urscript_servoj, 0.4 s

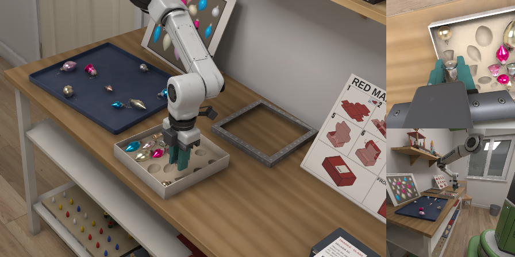R joints 12 72 112 85 -73 -67 76, 564 -392 81, 0 0 -100, 0 100 0, 24. Torso joints 550. Base. Camera -292 -1285 1087, 57 57 -59, 75 -66 9
servoj([0.2158, 1.2578, 1.9581, 1.4752, -1.2688, -1.1749, 1.3281])
rq_move(190)
set_torso([0.550])
set_base([0.000, 0.000, 0.0000])

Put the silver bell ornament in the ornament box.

servoj([0.2301, 1.2145, 1.9804, 1.4077, -1.2508, -1.1339, 1.4063])
rq_move(196)
set_base([0.000, 0.000, 0.0001])
